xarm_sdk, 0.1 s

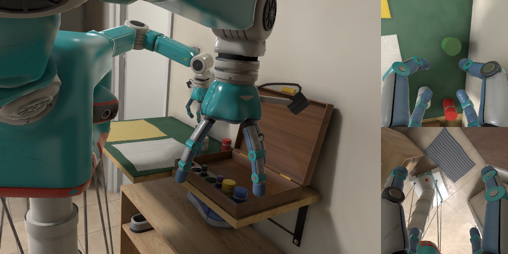R 342 -332 240, -1 -1 -100, -90 -43 1, 126, tips 0 -73 123, 72 0 123, 0 72 123, -72 0 123. L 441 467 104, 10 16 -98, 32 93 18, 60, tips 0 37 123, 36 0 123, 0 -37 123, -37 0 124. Base. Camera 226 -760 427, 14 95 -29, 99 -12 8
right.set_servo_cartesian([342.0, -331.9, 239.8, 179.5, -0.2, -64.2])
right.set_gripper_position(850)
right.move_thumb(0.0, -72.6, 123.2)
right.move_index(72.4, 0.0, 123.3)
right.move_middle(0.0, 72.4, 123.3)
right.move_ring(-72.4, 0.0, 123.3)
left.set_servo_cartesian([441.4, 467.2, 103.9, 169.5, 2.3, 160.5])
left.set_gripper_position(405)
left.move_thumb(0.0, 36.6, 123.3)
left.move_index(36.4, 0.0, 123.0)
left.move_middle(0.0, -36.9, 123.5)
left.move_ring(-37.2, 0.0, 123.5)
base.move(0.0, 0.0, 0.0)

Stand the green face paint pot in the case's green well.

right.set_servo_cartesian([342.3, -332.0, 239.6, 179.4, -0.2, -64.2])
left.set_servo_cartesian([442.4, 502.6, 89.8, 168.6, 2.4, 160.4])
left.set_gripper_position(404)
left.move_index(36.5, 0.0, 122.9)
left.move_middle(0.0, -36.8, 123.5)
left.move_ring(-37.1, 0.0, 123.6)
